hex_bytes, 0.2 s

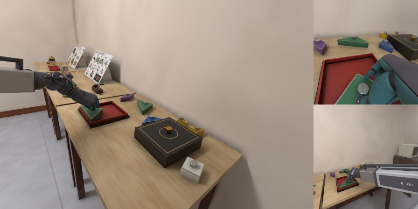R -319 378 760, -3 85 52, 100 1 4, 18, tips 15 22 122, 15 74 123, 7 35 83, -8 31 76, -18 32 68. Base. Camera 448, 4 40 92, 99 -11 0

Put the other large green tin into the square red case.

8F68AE70B84C7FD77CBFD8007E58008018148007F48098217F980680C7FD803811800800800
